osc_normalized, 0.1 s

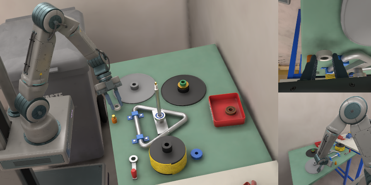R 392 87 35, 28 -61 -74, 91 41 0, 30. Camera 591 -1305 1379, -5 73 -68, 99 -5 -12

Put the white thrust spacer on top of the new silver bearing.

[0.035, -0.022, 0.128, 0.000, 0.000, 0.000, 0.99]
